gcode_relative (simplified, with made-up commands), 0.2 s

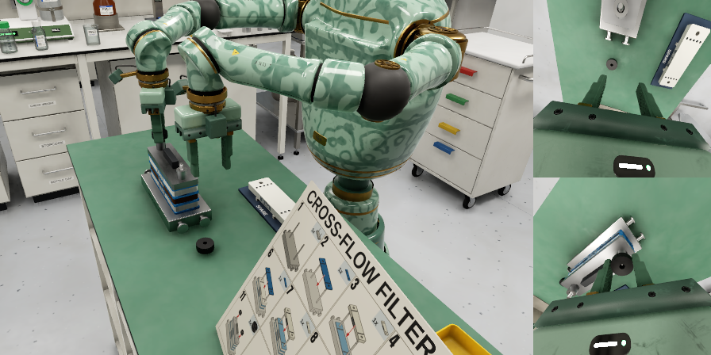R 570 -67 147, -1 0 -100, -42 -91 0, 34. L 547 182 182, 0 1 -100, -100 1 0, 53. Base. Camera 818 850 591, -44 -74 -52, -87 49 3

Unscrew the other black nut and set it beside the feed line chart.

T1 G91 G1 X0.0 Y-0.2 Z1.2 A0.2 B-0.1 C24.1 S24.2
